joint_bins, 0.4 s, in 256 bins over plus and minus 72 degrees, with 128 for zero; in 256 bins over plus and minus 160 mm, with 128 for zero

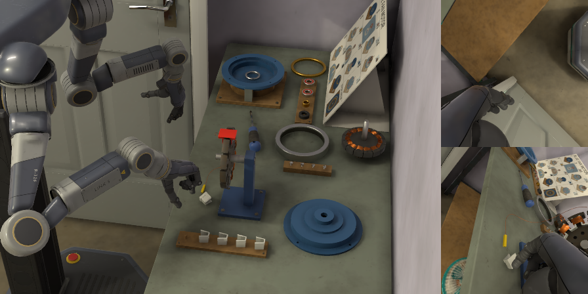R joints 74 48 -109 120 43 -54 -19, 393 -100 851, 26 -6 -96, 41 91 6, 26, tips 15 19 124, 15 75 125, 6 44 74, -10 40 66, -21 39 60. L joints -42 -16 75 102 4 -101 -40, 188 423 743, -71 19 -68, -69 1 73, 96, tips 15 12 123, 21 -106 124, 4 -106 125, -12 -107 122, -28 -104 102. Torso joints 575. Base. Camera 719 -1451 2082, -14 78 -61, 99 17 0

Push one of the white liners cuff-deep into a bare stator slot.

122 109 143 125 114 104 171 69 128 128 128 128 128 128 128 128 128 128 128 128 128 128 128 128 128 128 128 128 128 128 255 128 128 128 128 128 128 128 128 128 128 128 128 128 128 128 128 128 128 128
